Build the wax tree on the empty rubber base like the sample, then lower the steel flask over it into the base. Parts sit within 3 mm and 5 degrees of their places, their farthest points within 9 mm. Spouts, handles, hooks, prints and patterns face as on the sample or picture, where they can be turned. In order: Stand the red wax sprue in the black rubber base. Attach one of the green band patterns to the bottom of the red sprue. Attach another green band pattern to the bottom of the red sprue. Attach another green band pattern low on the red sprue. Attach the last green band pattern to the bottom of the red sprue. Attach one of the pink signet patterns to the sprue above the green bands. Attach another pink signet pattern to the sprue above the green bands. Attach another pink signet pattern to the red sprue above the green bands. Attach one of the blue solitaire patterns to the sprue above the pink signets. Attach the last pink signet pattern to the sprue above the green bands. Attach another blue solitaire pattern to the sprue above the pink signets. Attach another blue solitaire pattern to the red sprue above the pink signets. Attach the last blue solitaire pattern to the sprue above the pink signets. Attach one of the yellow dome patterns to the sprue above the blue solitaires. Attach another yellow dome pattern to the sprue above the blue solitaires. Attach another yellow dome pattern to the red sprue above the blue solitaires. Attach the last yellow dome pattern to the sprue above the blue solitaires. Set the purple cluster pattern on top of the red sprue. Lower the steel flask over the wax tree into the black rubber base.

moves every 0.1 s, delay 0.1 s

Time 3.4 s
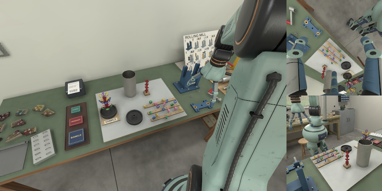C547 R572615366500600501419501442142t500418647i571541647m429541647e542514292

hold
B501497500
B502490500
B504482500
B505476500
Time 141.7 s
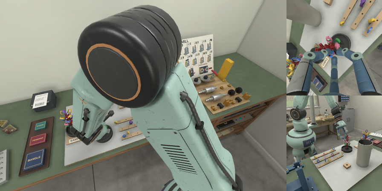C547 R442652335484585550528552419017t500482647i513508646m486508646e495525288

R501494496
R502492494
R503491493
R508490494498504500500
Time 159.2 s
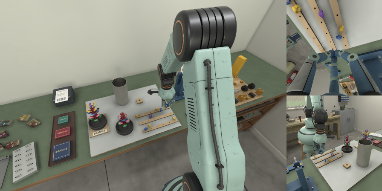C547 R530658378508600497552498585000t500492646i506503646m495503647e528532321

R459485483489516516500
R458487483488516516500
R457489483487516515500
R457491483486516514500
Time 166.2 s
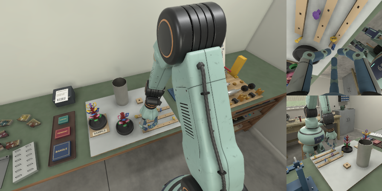C547 R502667348488598484535489407020t500482646i516509646m484509646e520530316

R500514500
R500513499499499500500
R500511499
R499509500t500504500i497498500m504498500
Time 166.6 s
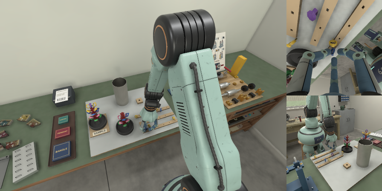C547 R502673348489598481538487408020t500482646i516509646m484509646e518534321

R499506500
R499504499t500504500i497498500m504498500
R500502500t500504500i496498500m504498500
Rt500504500m504498500
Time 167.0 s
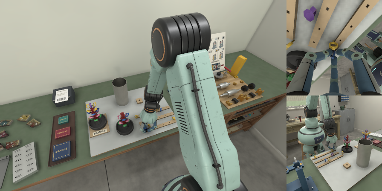C547 R502676347489598482538487408013t500486646i513507646m488507647e517536322

Rt500504500i496498500m504498500
R500499500t500504500i496498500m504497500
R500496500t500504500i496498500m504497500
R500492500t500504500i496498500m505497500
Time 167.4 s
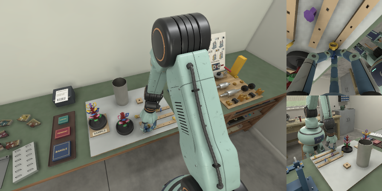C547 R502675348489598482538487408004t500490646i509505646m492505647e518536322

R500488499t500499500i496497500m501500499
R500486499t500501500m502498499
R500485500t500504498i496497497m506496496
R500487500t500508496i492495494m510494494
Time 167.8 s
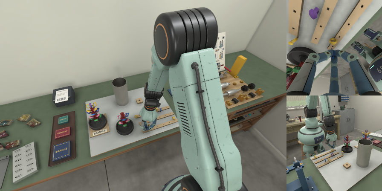C547 R502670348489598482538487408001t500491647i507504648m493504647e518532319

R500492500t500510495i489494492m513493492
Ri490494493
R500500500
hold
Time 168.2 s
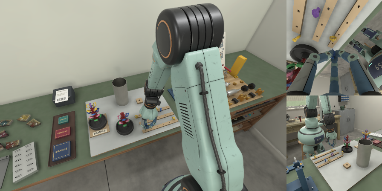C547 R502667347489598482538487408000t500493646i506504646m494504646e519530317

R500499500500499500500
R499494504499494502500
R497490508498488505500
R495489511497483507500
R494489512496478508500
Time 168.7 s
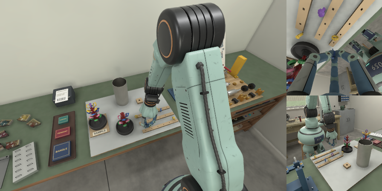C547 R502665349488597480544487411000t500493646i506504646m494504646e520530317

R493490514497474510500
R492491514497472511500
R491492514497472512500
R490493513498473512500
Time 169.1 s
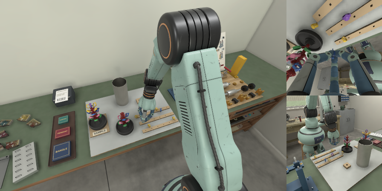C547 R498660354484594469577492437000t500493646i506504646m494504646e520533321

R490493512499473512500
R490494511499472511500
R489494511499472511500
R489494510499473512500
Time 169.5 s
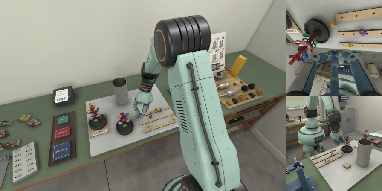C547 R494657359483591461595504469000t500493646i506504646m494504646e519538325

R488494509499472512500
R488495509500472512500
R487495507500472511500
R487495507499472511500
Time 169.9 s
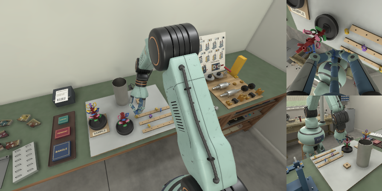C547 R489654363487587453596523516000t500493646i506504646m494504646e516543329

R487495506499472511500
R487495506499472510500
R486495505499471510500
R486496504499472510500
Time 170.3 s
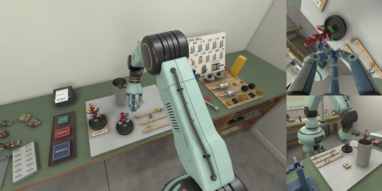C547 R483652366495585448576537553000t500493646i506504646m494504646e511549332

R486496503498472509500
R485497502497472508500
R485497501496472507500
R486498500496474506500
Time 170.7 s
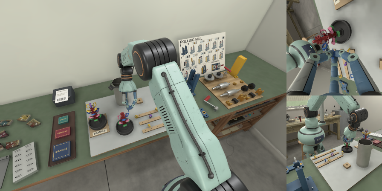C547 R478650367506584446546546576000t500493646i506504646m494504646e504554333

R486498499496476506500
R487499498496477505500
R488499497496479504500
R489499497495481503500
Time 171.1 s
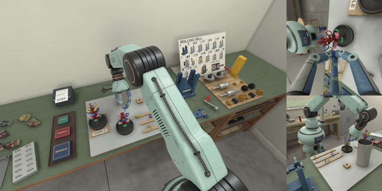C547 R472649367519582446510553584000t500493646i506504646m494504646e498560333

R491500496495482502500
R491502495495483502500
R493504494496487501500
R495505493497490501500
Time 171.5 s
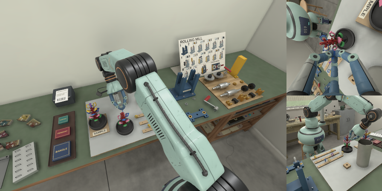C547 R467649365533579448481560578000t500493646i506504646m494504646e492565332

R497503496498494500500
R499501498499498500500
R500500500
hold
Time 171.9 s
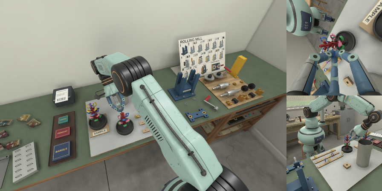C547 R466650363538577449473562573000t500493646i506504646m494504646e489567331

hold
R501502498502501501500
R502503496503501502500
R503503495
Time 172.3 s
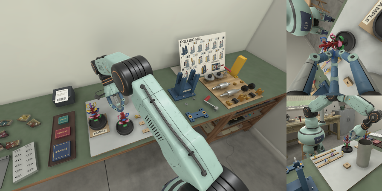C547 R466650363537577449473562574000t500493646i506504646m494504646e490566331

R502504496
R501505498500502500500
R501505499500504500500
R502506499500505500500
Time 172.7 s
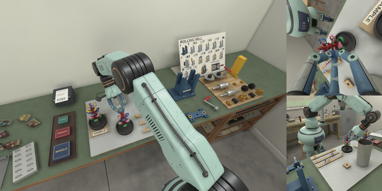C547 R467652362535579450473560576000t500493646i506504646m495504646e491563330

R503508499500505500500
R503509499500505500500
R503509499500504501500m511493493
R502509499
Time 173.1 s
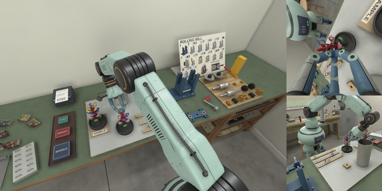C547 R468653362531579447479560577000t500492646i506503646m495504646e492564331

R501508499
R499503499501496500500
R498499499501493500500
R499499499501494500500
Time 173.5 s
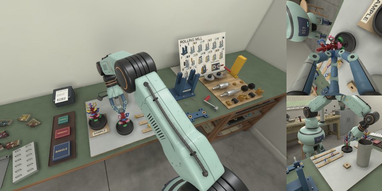C547 R468653362531579447478560577000t500492646i506503646m495503646e492564331

hold
R500499500
Rt500507496i492495495m509494494
Rt500506497i494496496m508495495
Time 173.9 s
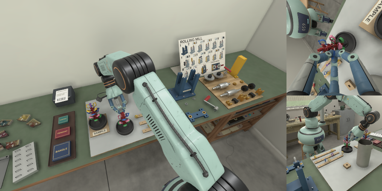C547 R468653361534579449474560576000t500492646i506504646m495504646e491563330

R499500500500499500500
R499500500500497500500
Rt500503498i496497497m504497497
Rt500498499i501500499m499500499
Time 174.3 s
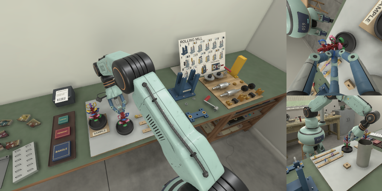C547 R467653361535579450472560575000t500492646i507504646m495504646e491563330

Rt500495500i504502500m495502500
Rt500495501i504502501
Rt500496501m496502501
Rt500497501i504502501m496502501
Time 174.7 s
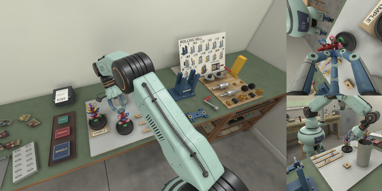C547 R467653361535579450472560575006t500488646i509505646m491505646e491563330

R500500501t500498500
R500500502t500497500i503502500m496502500
R499499502
R499497502t500497500i503502500m497502500
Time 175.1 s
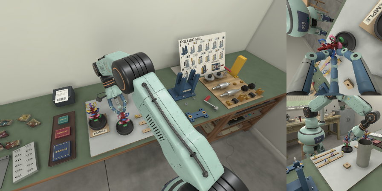C547 R467653362535579450472560575013t500485647i512507647m488507647e491563330

R499495502
R499493504m498501500
R498492506t500499500
R499491507500499500500
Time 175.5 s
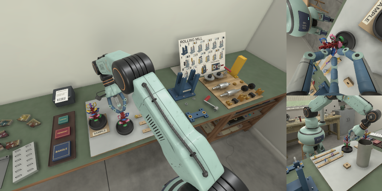C547 R467651363535579450472560575019t500482647i515509647m485509647e491564330

R504491510500497504500
R511492513501495510500
R522494514502491517500
R532498513504487523500
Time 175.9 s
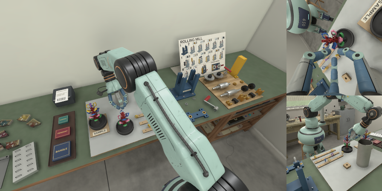C547 R469647367532582452465557574021t500482647i516509647m484509647e493562331

R538502511506484524500
R540504510508482523500
R541507510511481521500
R541509509512480519500
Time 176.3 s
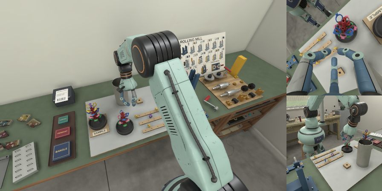C547 R481647372514592462436537567021t500482647i516509647m484509647e507545327

R540509507513479516500
R539510507514480513500
R539512507516480509500
R538514506516480507500
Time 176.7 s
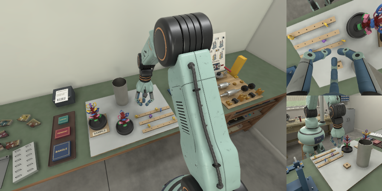C547 R498652377496598481412506548021t500482647i516509647m484509647e520535322

R535515505516480505500
R533516505516482502500
R530516504515484500500
R525517503513486499500
